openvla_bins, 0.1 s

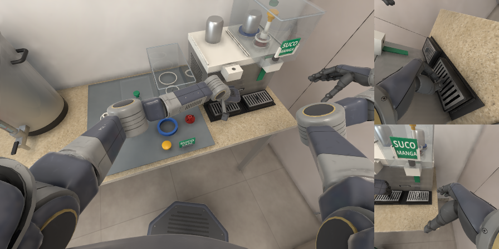R 489 -135 602, -50 45 74, 5 -84 54, 96, tips 15 -12 123, 21 106 124, 4 106 125, -13 107 122, -28 104 102. L 185 -100 778, -11 16 98, -97 19 -14, 0, tips 16 -37 125, 16 -54 126, 6 -45 63, -10 -43 56, -22 -42 51. Base. Head 6 57. Camera 642, 0 -54 -84

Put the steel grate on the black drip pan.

128 128 128 128 128 128 255 128 128 128 128 128 128 128 128 128 128 128 128 128 128 128 128 128 128 128 128 128 0 128 129 128 128 126 128 128 128 128 128 128 128 128 128 128 128 128 128 128 128
